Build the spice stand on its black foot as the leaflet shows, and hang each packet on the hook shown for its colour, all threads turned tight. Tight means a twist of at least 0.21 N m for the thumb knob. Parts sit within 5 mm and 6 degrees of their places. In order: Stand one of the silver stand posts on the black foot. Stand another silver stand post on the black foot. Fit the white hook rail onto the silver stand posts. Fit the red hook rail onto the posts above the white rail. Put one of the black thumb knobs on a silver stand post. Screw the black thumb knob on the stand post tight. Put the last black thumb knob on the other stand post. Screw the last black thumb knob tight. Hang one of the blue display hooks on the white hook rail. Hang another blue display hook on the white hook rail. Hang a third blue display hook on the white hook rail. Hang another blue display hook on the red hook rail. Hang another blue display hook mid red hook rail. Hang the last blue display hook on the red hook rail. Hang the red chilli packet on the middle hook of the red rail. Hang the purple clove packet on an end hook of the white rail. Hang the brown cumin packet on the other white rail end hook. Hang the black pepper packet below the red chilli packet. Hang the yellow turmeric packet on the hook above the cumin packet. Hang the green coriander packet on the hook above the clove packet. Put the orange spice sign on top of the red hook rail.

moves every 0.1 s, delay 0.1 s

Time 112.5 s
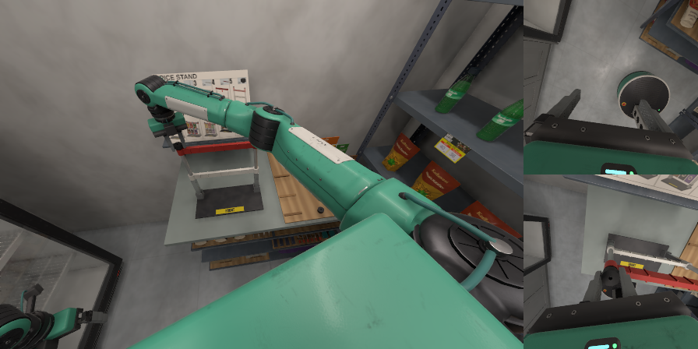C549 R418612383500600500595500532031e505567349 L369669248500600500590500544110e348563174 E474549

R503499500500553500500
R503499500500548500500
R502499499500539500500
R502499499500534500500
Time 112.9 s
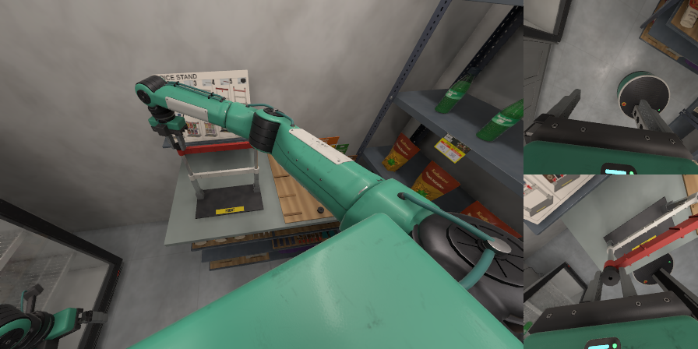C549 R418612383500600500593500463031e505569348 L369669248500600500590500544110e348563174 E474549

R503499499500532500500
R503499499500524500500e497499498
R503499499500512500500
hold
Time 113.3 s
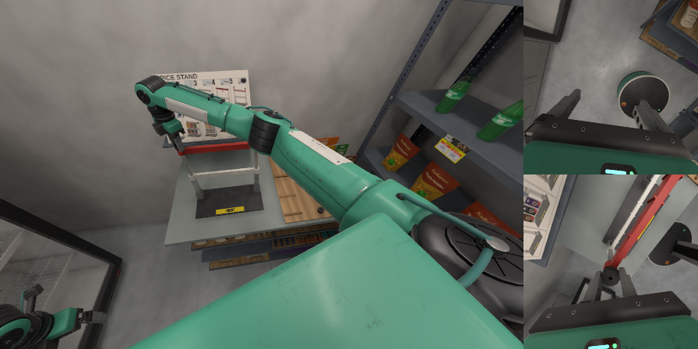C549 R418612383500600500573500432031e505569348 L369669248500600500590500544110e348563174 E474549

hold
R502499499500500500500
hold
hold
hold
R502499499
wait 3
R502499499500500500513
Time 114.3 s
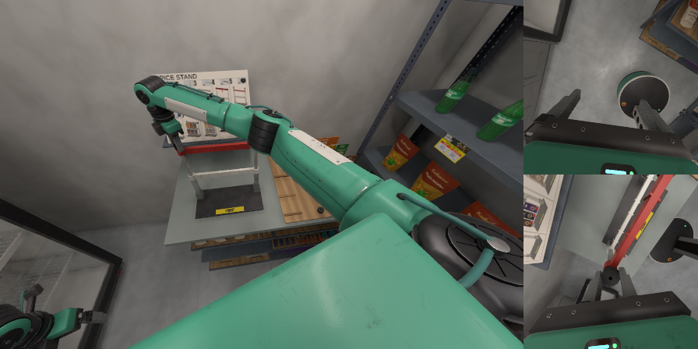C549 R417612383500600500572500431031e504569348 L369669248500600500590500544110e348563174 E474549

hold
hold
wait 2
R503492499
R504483500
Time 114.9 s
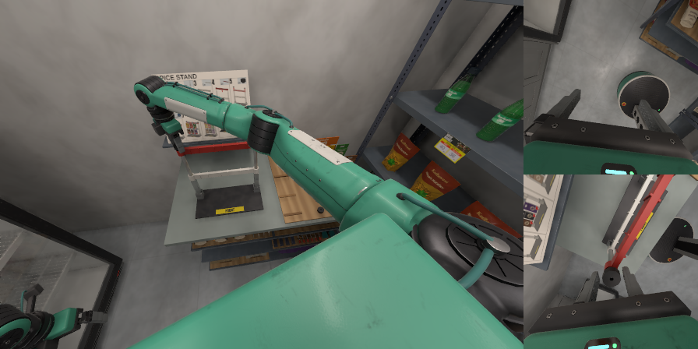C549 R417612383500600500572500431044e504568348 L369669248500600500590500544110e348563174 E474549

R513475499500497501503
R524473496500493500500
R540482495500488500500
R551497493500483500500
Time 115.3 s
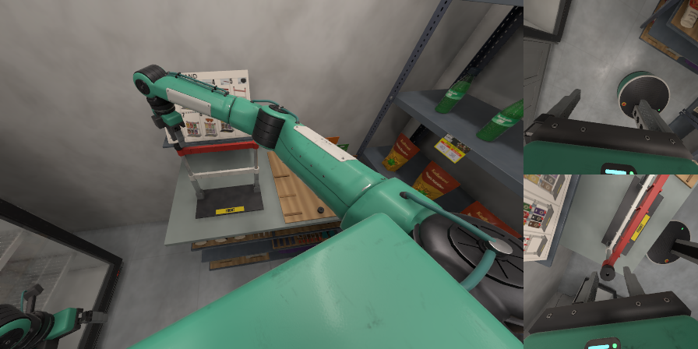C549 R424602382500600500577500436047e514567353 L369669248500600500590500544110e348563174 E474549

R557508493500481500500e557512519
R558510492499480500500e559501517
R558510491499480499500e559501512
R558510491499480499500e556506507
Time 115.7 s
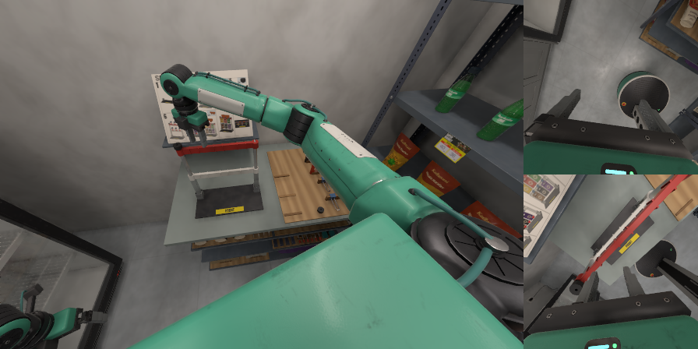C549 R446605379500600501591501459047e539569360 L369669248500600500590500544110e347563173 E474549

R557510491499480500500
R557510492499480500500
R558510492499480500500
R558510492500480500500
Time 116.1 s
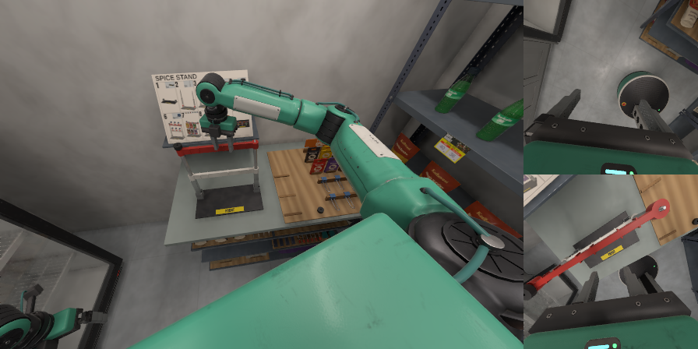C549 R468609376500600501599500486047e562574360 L369669248500600500590500544110e347563174 E474549

R557511492500480499500
R556512492499480499500
R554515492499480500500e552501485
R553518492499480500500e550498483
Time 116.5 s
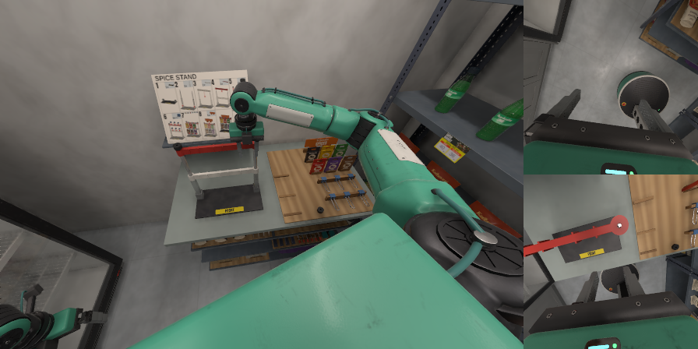C549 R488613374500600501599500512047e579575357 L369669248500600500590500544110e347563174 E474549

R551521492500481499500
R549523492500481500500
R548525493500480500500
R547528493500480500500
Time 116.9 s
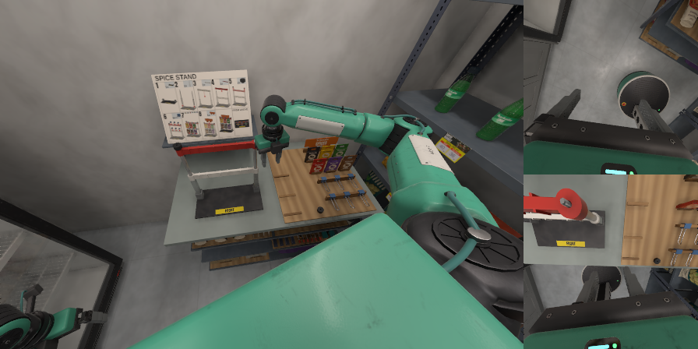C549 R512623371500600501591500542047e605575346 L369669248500600500590500544110e347563174 E474549

R545531493500481500500
R544533493500481500500
R543535493500480500500
R542537493500480500500
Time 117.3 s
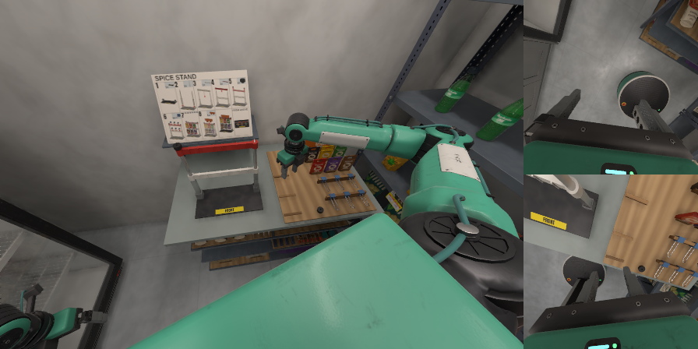C549 R530636368500600501575499566047e620574335 L368669248500600500590500544110e347563174 E474549

R542537492500481500500
R542536493500481500500
R542536493500481500500
R542536493500480500500
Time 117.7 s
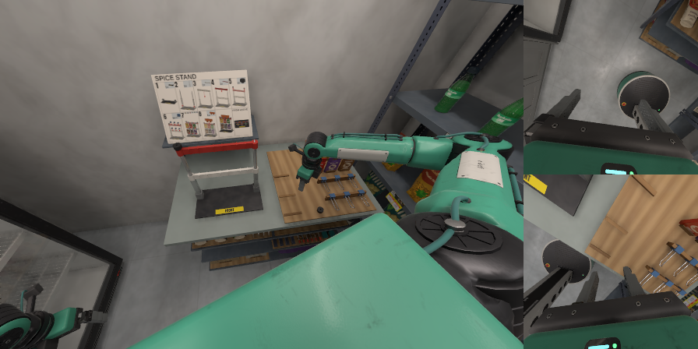C549 R548652366500600501553499585047e630572325 L368669249500600500590500544110e347563174 E474549

R542537493500480500500
R541537493500481500500
R537538494500483500500
R531538495501485500500
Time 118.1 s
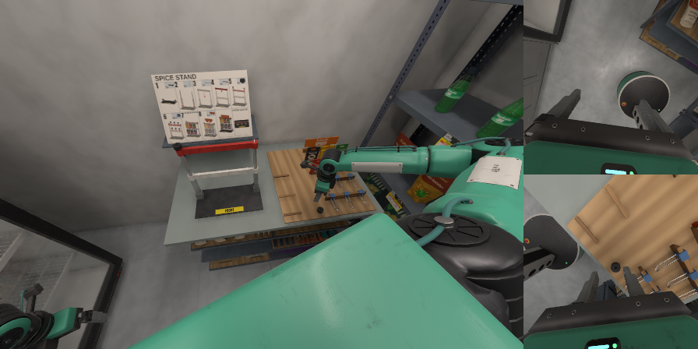C549 R565668363500600500528500596047e635569319 L368669249500600500590500544110e347563174 E474549

R521534496501490500500
R510526498
R503514499500499500500
R499505499
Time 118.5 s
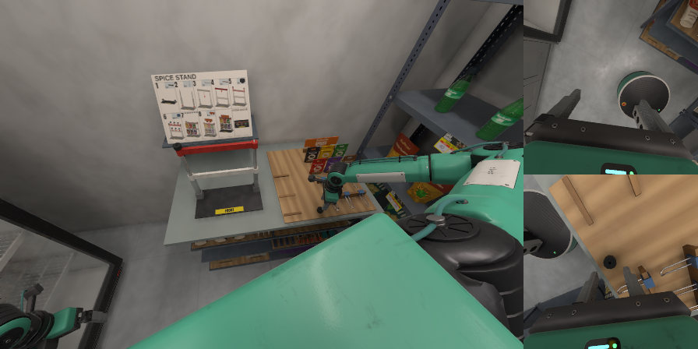C549 R572682363500600501516499599047e634572319 L368669249500600499590500544110e346563174 E474549

R500500499
hold
hold
hold
hold
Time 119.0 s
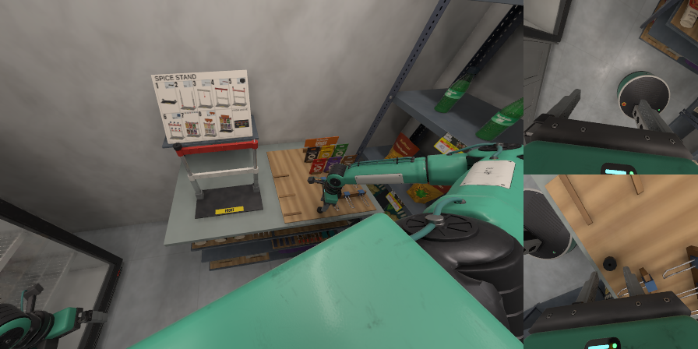C549 R572682362500600501516499599047e634572319 L368669249500600499590500544110e347563174 E474549

R499499500
R498499499
R499499499
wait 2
R500508499
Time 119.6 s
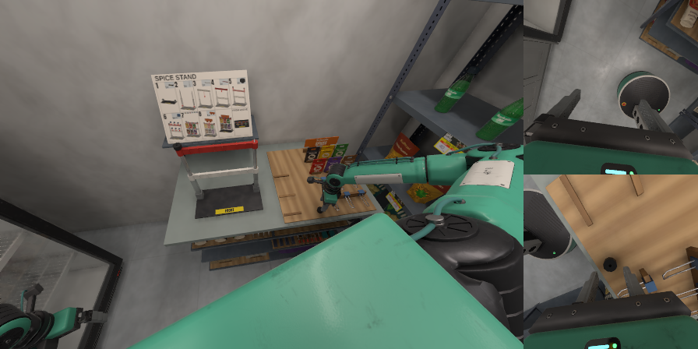C549 R572682363500600501516499599047e634572319 L368669249500600499590500544110e347563174 E474549

R500517499
R500523499501500499500
R500523499
R500519499
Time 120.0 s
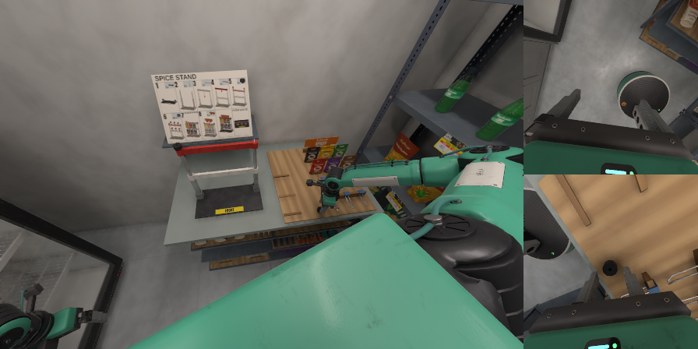C549 R572688363501600501516499599047e632576320 L368669249500600500590500544110e347563174 E474549

R500514499
R501507499
hold
R500500499
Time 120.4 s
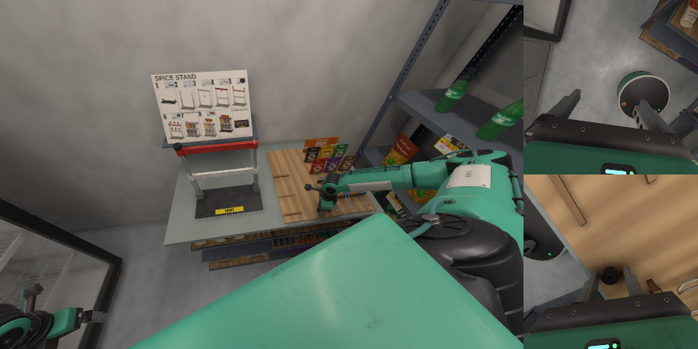C549 R572695362501600501516498599047e631579322 L368669249500600500590500544110e347563174 E474549

R500499499500500500460
R500499499500500500460
R500499500500500500466
hold
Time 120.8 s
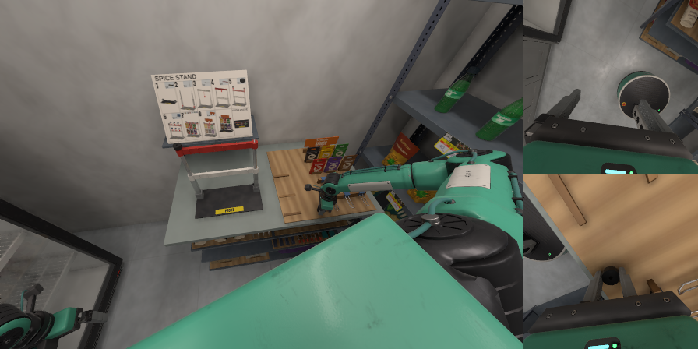C549 R572695362501600501516498599030e631579322 L368669249500600499590500544110e347563174 E474549

hold
hold
R500490499
R500479499500499500500
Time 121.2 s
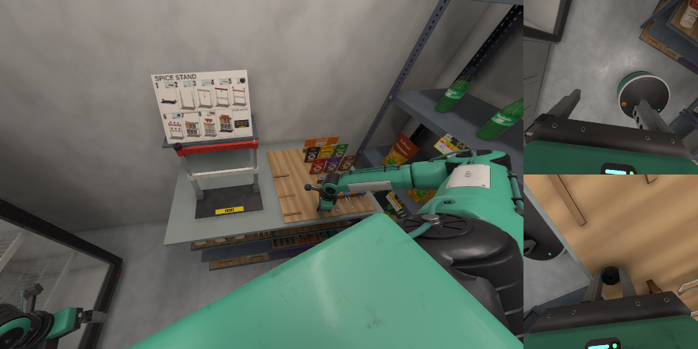C549 R571694362501600501516499599030e631579321 L368669249500600499590500544110e347563174 E474549

R496466501500496500500
R491457504500492500500
R484454509500487500500
R480457512500483500500
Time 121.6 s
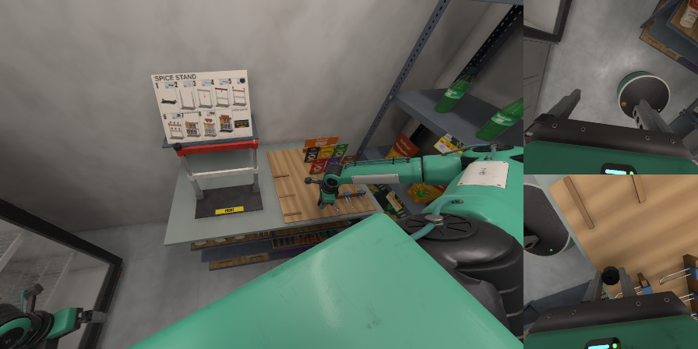C549 R569680364501600502508498600030e633574320 L368669249500600500590500544110e347563174 E474549

R476459514500481500500
R476460514500481500500e492497511
R476460513499480500500e492496512
R477460513500480500500
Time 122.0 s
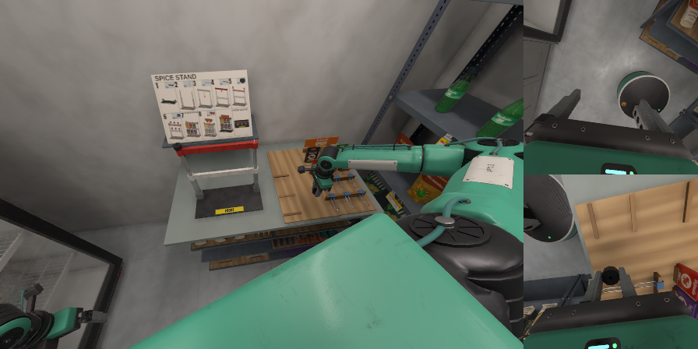C549 R558661371501600501477499597030e631571323 L368669249500600499590500544110e347563174 E474549

R477460513500481500500
R477460513500481500500
R477459514500480500500
R477460513500480500500
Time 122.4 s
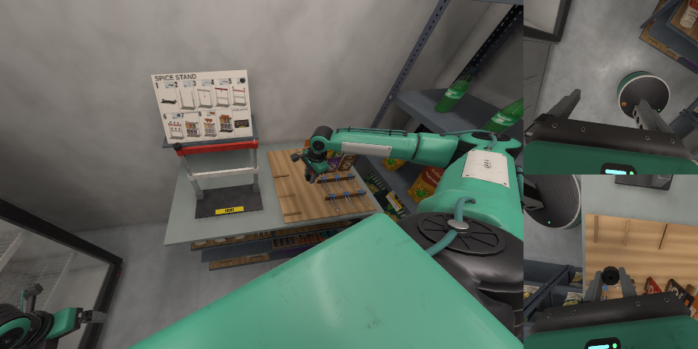C549 R548644376501600501451499587030e627571329 L368669249500600500590500544110e347563174 E474549

R476460514500481500500
R476460514500481500500
R476460513500481500500
R475462512500481501500e478495520
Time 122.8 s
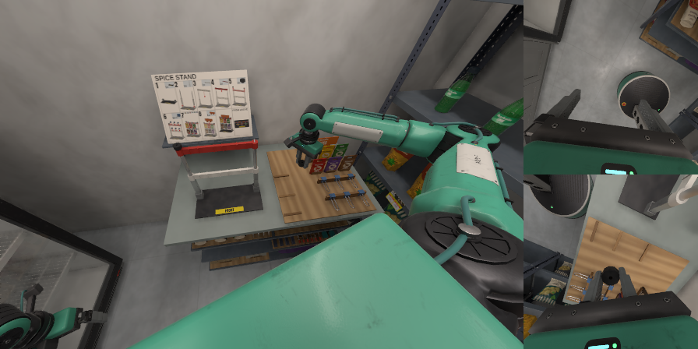C549 R538627382501600501429500570030e619570336 L368669248500600499590500544110e347563174 E474549

R472465512500481500500e473494523
R469469512500481500500
R466472511500480500500
R464475511500480500500
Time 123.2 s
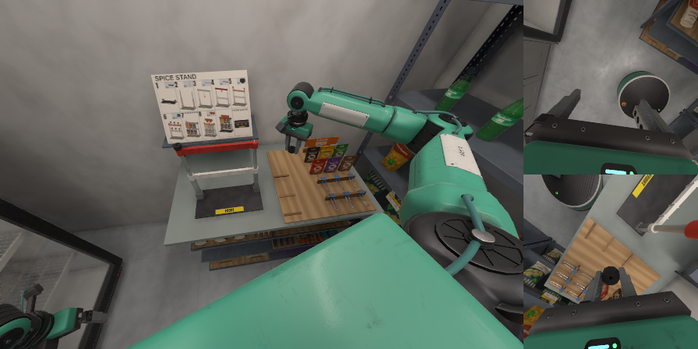C549 R525614388500600501412500547030e608568345 L369669248500600499590500544110e347563174 E474549

R461478510500481500500
R458481509500481501500
R457483508501481501500
R457485507501481500500
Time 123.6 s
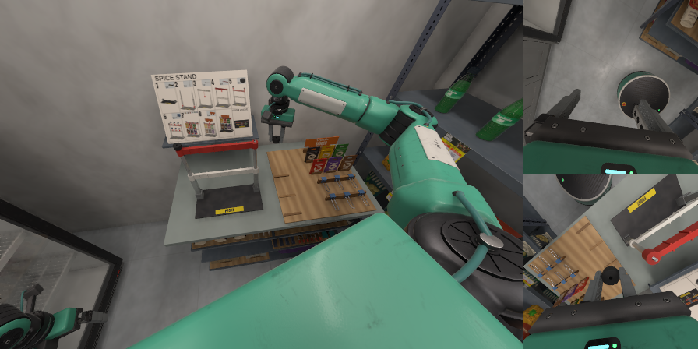C549 R510607391500600500403500525030e596568352 L369669248500600499590500544110e347563174 E474549

R460488506500483500500
R466492505500486500500
R476500503500492501500e476498507
R485507500501497501500e485500504
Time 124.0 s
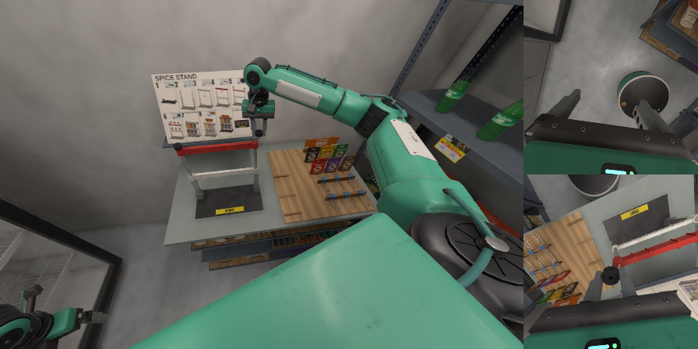C549 R493603394500600500400500501030e579566359 L369670248500600500590500544110e348563173 E474549

R494506499
R499502499500500500500
hold
hold
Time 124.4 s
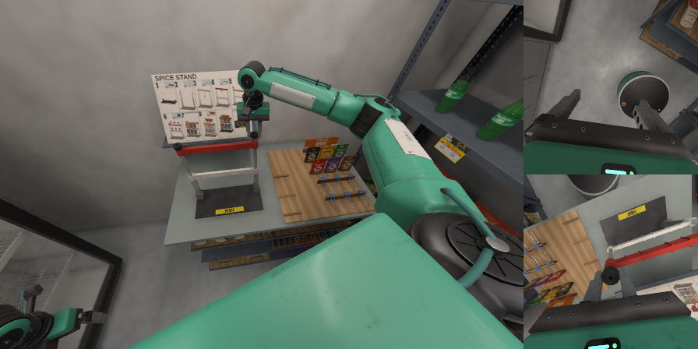C549 R491605394500600501400500501030e576566359 L369669248500600500590500544110e347563174 E474549

hold
hold
R502499499
R503499499
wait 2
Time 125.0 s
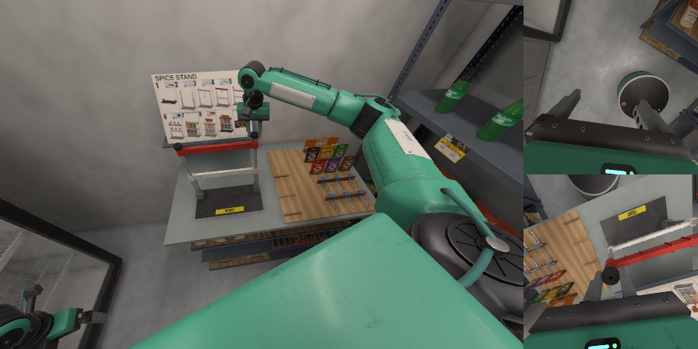C549 R491605394500600501400500501030e577566359 L369669248500600500590500544110e347563174 E474549

hold
R501500499
R501502500501500500500
R501504501
R501505501501500501500
R501505501
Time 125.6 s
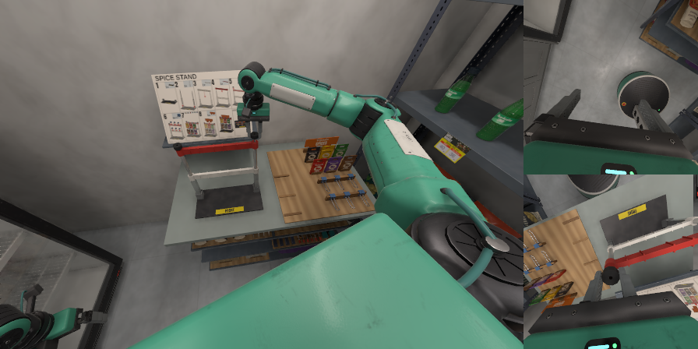C549 R491606394500600501400500501030e577567359 L369669248500600500590500544110e347563174 E474549

R502505500
R502505499
R501505499
R501504499
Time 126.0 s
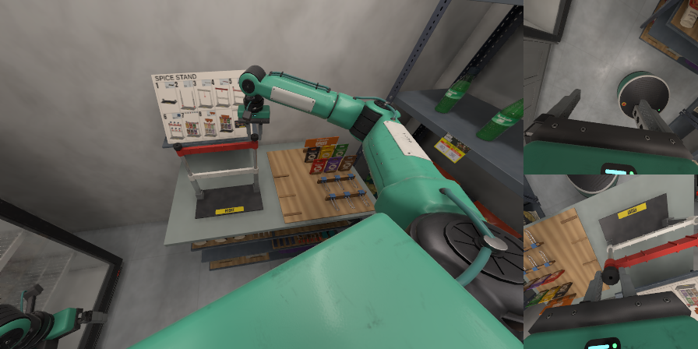C549 R491609394499600502400499501030e577568359 L369669248500600500590500544110e347563174 E474549

R501504499
R502503499
hold
R502503500
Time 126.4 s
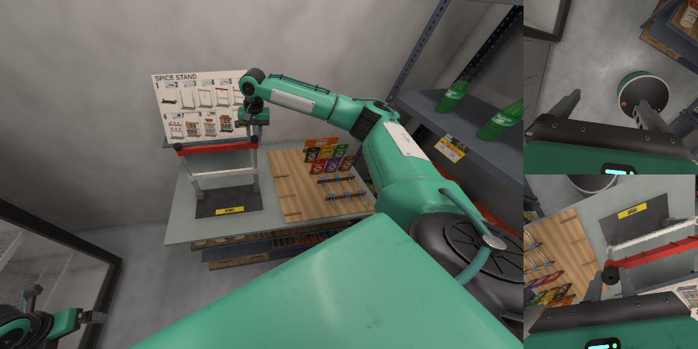C549 R491610395499600502400499501030e578569359 L369669248500600500590500544110e347563174 E474549

hold
hold
R502503500500522500500
R502503499500544500500
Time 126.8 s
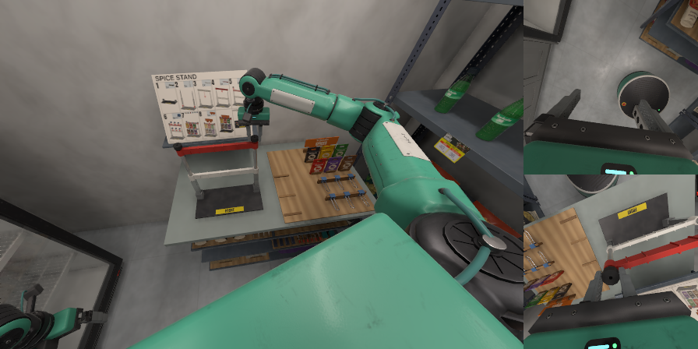C549 R491610395499600502400499503030e577569359 L369670248500600500590500544110e347563174 E474549

R501503499500555500500
R501503499500556501500e498504500
R501503499500556501500
R501503500500556501500
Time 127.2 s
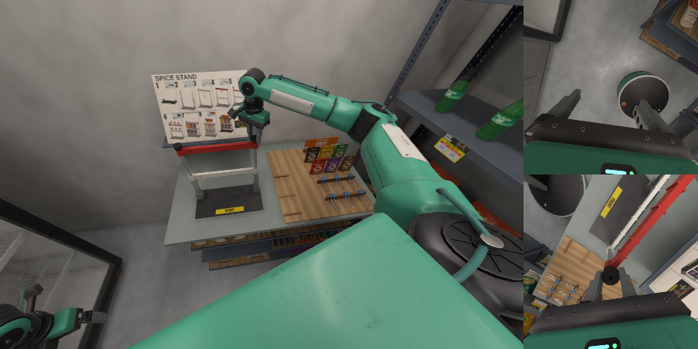C549 R491610395500600502430499572030e577570359 L369669248500600500590500544110e347563174 E474549

R501503500500556501500
R501503500500556501500e500505499
R501503499500556502500
R501503499500556502500
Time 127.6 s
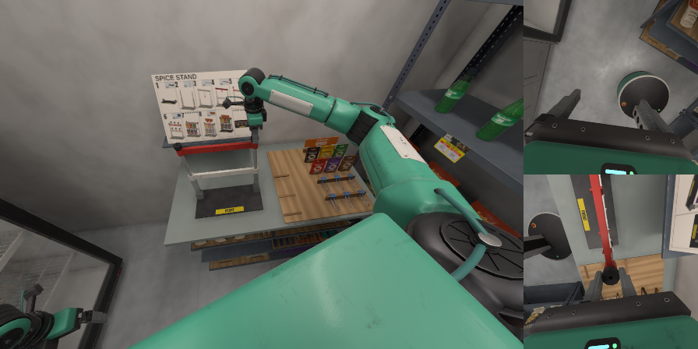C549 R491610395500600502492498600030e576572359 L369669248500600500590500544110e347563174 E474549

R501503499500556501500
R501503500500556501500
R501503500500556501500e499506499
R501503499500556501500
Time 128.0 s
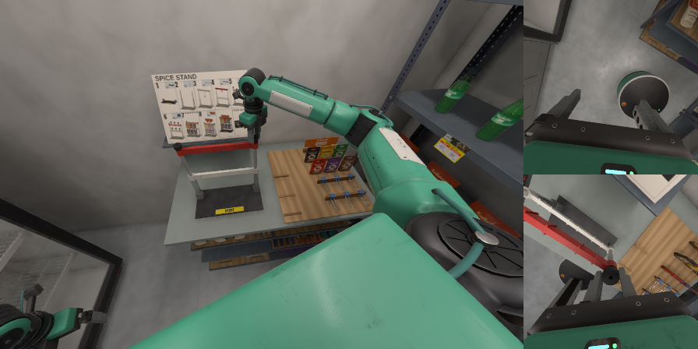C549 R491610395500600502566499575030e576574358 L369669248500600500590500544110e347563174 E474549

R501503499500556502500
R501503500500556502500
R501502500499556502500e498507499
R501502500500556502500
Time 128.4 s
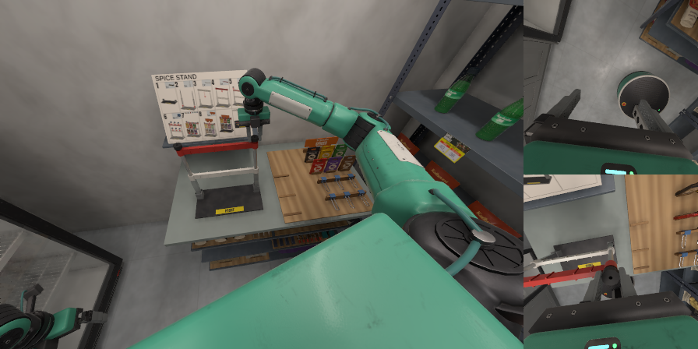C549 R491610395500600502600500496030e575577358 L369669248500600500590500544110e347563174 E474549

R501502499500556502500e500504499
R501503499500556502500e503496500
R501503500500556502500
R501502500500556502500
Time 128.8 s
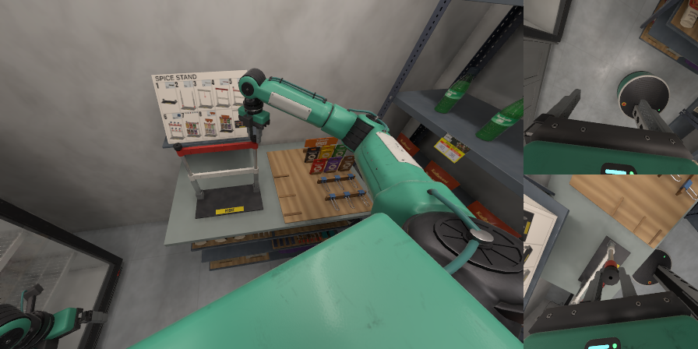C549 R491610395500600502567501426030e575577358 L369670248500600500590500544110e347563174 E474549

R501502500500556502500e499507499
R501502500501552501500
R501502500501534501500
R501502499501514501500
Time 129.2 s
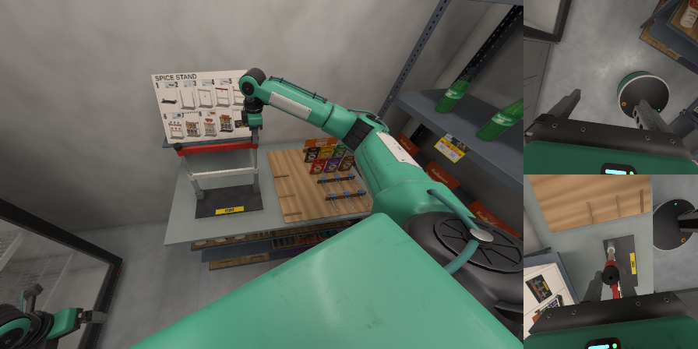C549 R491610395500600501506501400030e575578358 L369669248500600500590500544110e347563174 E474549

hold
hold
R502499500500500500500
hold
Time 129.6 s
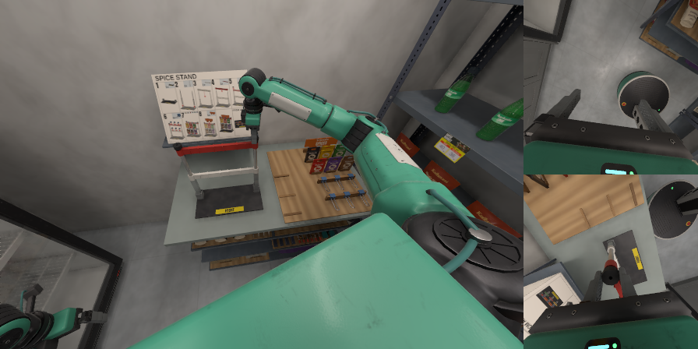C549 R491610395500600502494502400030e575579358 L369669248500600500590500544110e347563174 E474549

hold
hold
R501500499500500500510
R501500499500500500509
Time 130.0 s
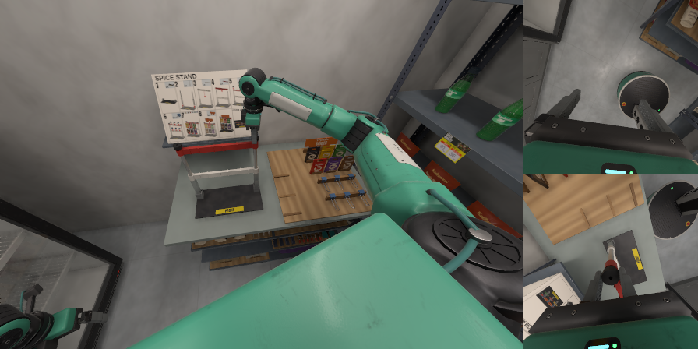C549 R491610395500600501494501400036e575579358 L369669248500600500590500544110e347563173 E474549

hold
hold
R502499499501499500500
R501500499501482500500
R501501499500461500500
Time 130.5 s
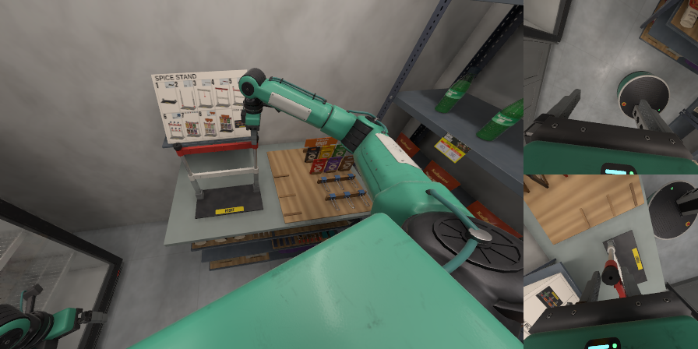C549 R491610394500600502494502400039e575579357 L369669248500600500590500544110e347563173 E474549

R501501500500448500500
R502500500500445500500e502493501
R502500499500444500500
R502499499501443500500
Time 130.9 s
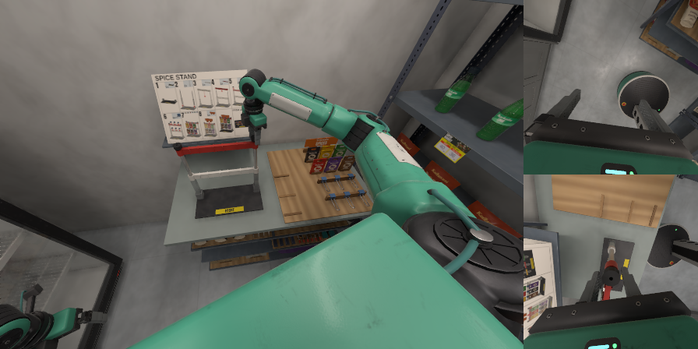C549 R491611395499600502564502424039e576576358 L369669248500600500590500544110e347563173 E474549

R501500499501443500500
R501499499500444499500e498492502
R501499499500444499500
R502499499500444499500
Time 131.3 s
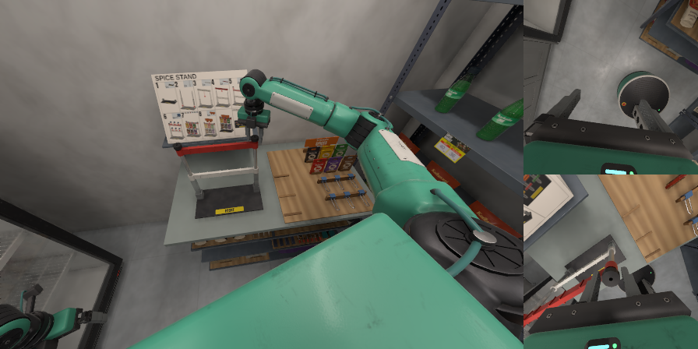C549 R491611395499600502599501484039e576575358 L369669248500600500590500544110e347563173 E474549

R502500499500444500500
R501499499500444500500e500494501
R501499499501444500500
R501499499501444499500
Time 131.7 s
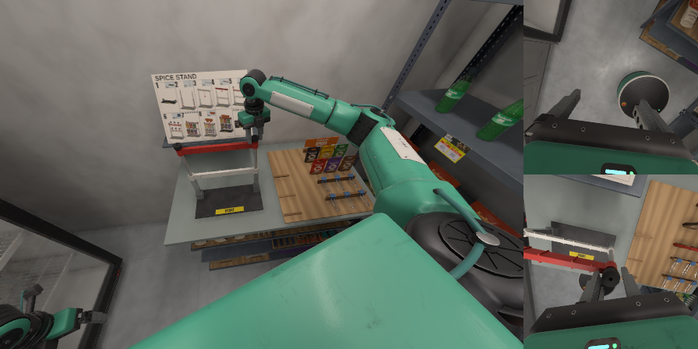C549 R491611394499600501580500560039e577572358 L369669248500600500590500544110e347563173 E474549

R502500499500444499500
R501499500500444499500e498495501
R501499500500444500500
R501499499500444500500
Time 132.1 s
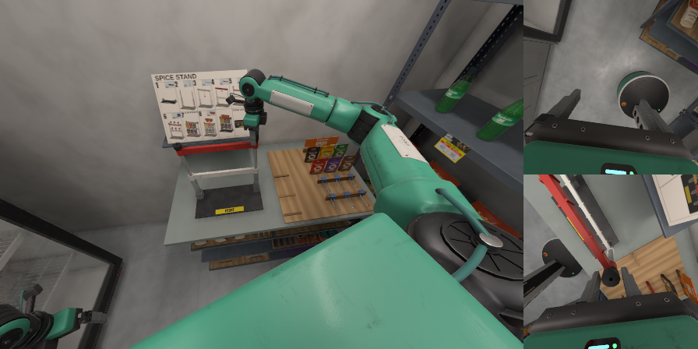C549 R491611395500600501512499599039e577571358 L369669248500600500590500544110e347563173 E474549

R502499499501444500500e499496501
R502499499501443500500
R502499499501443500500
R501500499500444499500e498495501
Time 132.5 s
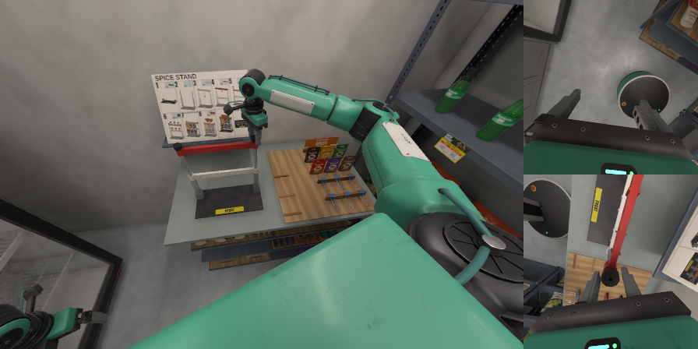C549 R491611395500600502429499570039e577569359 L369669248500600500590500544110e347563173 E474549

R501499500500444499500
R501499500500444500500
R502500499500444500500
R502499499501444500500e501497500
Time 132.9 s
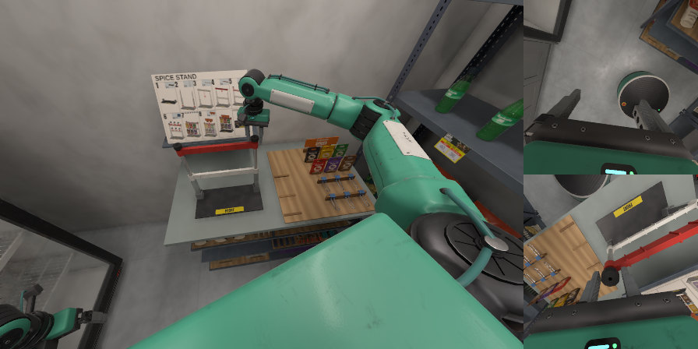C549 R491611395500600502400500497039e578567359 L369669248500600500590500544110e347563174 E474549

R501499499501444500500
R501499499500445500500
R501499499500462500500
R501499499500484500500
